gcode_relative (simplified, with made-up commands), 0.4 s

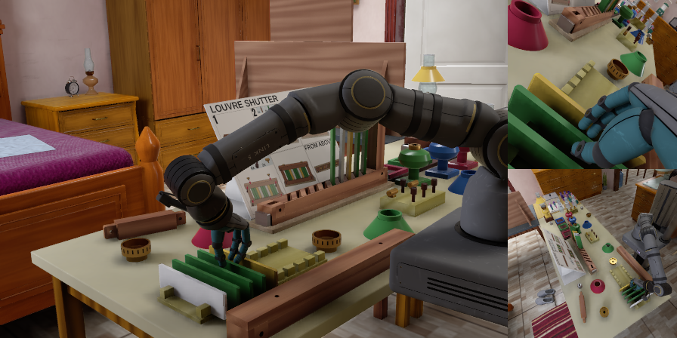R 425 313 60, 17 -5 -99, -7 -100 3, 14, tips 13 26 105, 20 52 105, 6 53 106. Base. Camera -262 1008 479, 64 -72 -25, -75 -66 -3

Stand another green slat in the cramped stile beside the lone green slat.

G91 G1 X-0.1 Y1.0 Z-3.0 A-2.2 B0.0 C0.1 S13.8
